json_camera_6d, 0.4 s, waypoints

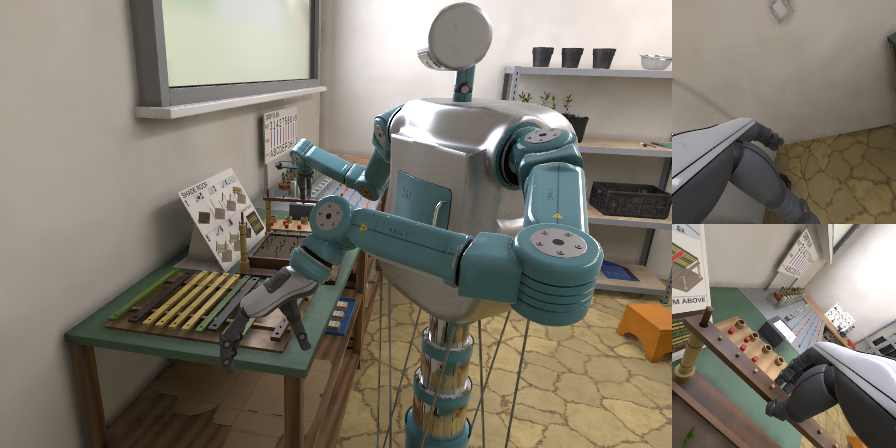R -119 -98 1747, -2 94 34, 12 -34 93, 21, tips 15 28 126, 22 65 128, 4 64 127. L -102 191 697, -3 95 32, 91 -11 39, 96, tips 15 12 123, 21 -106 124, 4 -106 125. Base. Camera 1456, 3 -95 -32
{"right": {"position": [-0.119, -0.098, 1.747], "rotation": [-0.993, -0.054, 0.103, 0.115, -0.340, 0.933], "gripper": 0.021, "thumb": [0.015, 0.028, 0.126], "index": [0.022, 0.065, 0.128], "middle": [0.004, 0.064, 0.127]}, "left": {"position": [-0.102, 0.191, 0.697], "rotation": [-0.408, -0.300, 0.862, 0.913, -0.106, 0.395], "gripper": 0.096, "thumb": [0.015, 0.012, 0.123], "index": [0.021, -0.106, 0.124], "middle": [0.004, -0.106, 0.125]}, "base": [0.000, 0.000, 0.000]}

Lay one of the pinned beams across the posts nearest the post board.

{"right": {"position": [-0.119, -0.098, 1.747], "rotation": [-0.993, -0.054, 0.103, 0.115, -0.340, 0.933], "gripper": 0.030, "thumb": [0.015, 0.024, 0.125], "index": [0.022, 0.070, 0.127], "middle": [0.004, 0.070, 0.126]}, "left": {"position": [-0.102, 0.191, 0.697], "rotation": [-0.408, -0.300, 0.862, 0.913, -0.106, 0.395], "gripper": 0.096, "thumb": [0.015, 0.012, 0.123], "index": [0.021, -0.106, 0.124], "middle": [0.004, -0.106, 0.125]}, "base": [0.000, 0.000, 0.000]}
